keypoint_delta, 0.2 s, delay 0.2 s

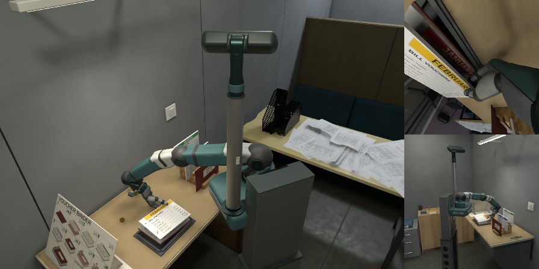R -230 1115 1065, 93 8 -35, -3 99 14, 2, tips 14 37 124, 23 52 124, 4 57 125. Base. Camera 1188, -2 54 84, 100 4 0

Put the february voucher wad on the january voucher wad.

R519488516496527492489535495t500499500i500501500m500501500 B500500499
